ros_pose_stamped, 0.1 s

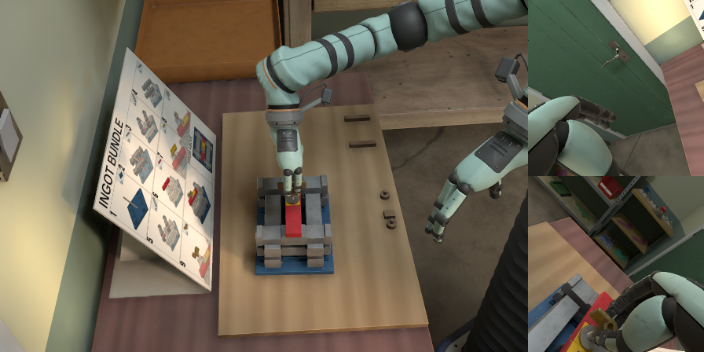R 495 -366 160, 0 0 -100, 55 83 0, 11, tips 13 25 105, 18 49 105, 3 49 106. L 469 -35 402, 0 0 -100, -100 0 0, 81, tips 13 10 103, 18 -89 104, 3 -90 105. Base. Camera 885 228 962, -33 -59 -74, -84 54 -5
right_pose: {position: {x: 0.4951, y: -0.3655, z: 0.1599}, orientation: {x: -0.289, y: -0.957, z: 0.000, w: 0.001}}
right_gripper: {position: 0.0110}
right_thumb: {thumb_x: 0.0131, thumb_y: 0.0254, thumb_z: 0.1047}
right_index: {index_x: 0.0180, index_y: 0.0487, index_z: 0.1052}
right_middle: {middle_x: 0.0033, middle_y: 0.0494, middle_z: 0.1056}
left_pose: {position: {x: 0.4690, y: -0.0355, z: 0.4024}, orientation: {x: 0.707, y: -0.707, z: -0.001, w: 0.000}}
left_gripper: {position: 0.0806}
left_thumb: {thumb_x: 0.0127, thumb_y: 0.0103, thumb_z: 0.1033}
left_index: {index_x: 0.0178, index_y: -0.0890, index_z: 0.1043}
left_middle: {middle_x: 0.0034, middle_y: -0.0895, middle_z: 0.1053}
base: {forward: 0.0000, left: 0.0000, turn_left: 0.000}

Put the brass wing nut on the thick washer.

right_pose: {position: {x: 0.4949, y: -0.3658, z: 0.1589}, orientation: {x: -0.290, y: -0.957, z: 0.002, w: 0.000}}
right_gripper: {position: 0.0000}
right_thumb: {thumb_x: 0.0140, thumb_y: 0.0394, thumb_z: 0.1005}
right_index: {index_x: 0.0169, index_y: 0.0413, index_z: 0.1025}
right_middle: {middle_x: 0.0040, middle_y: 0.0434, middle_z: 0.1035}
left_pose: {position: {x: 0.4686, y: -0.0356, z: 0.4027}, orientation: {x: 0.707, y: -0.707, z: -0.002, w: 0.001}}
base: {forward: -0.0001, left: 0.0000, turn_left: 0.000}
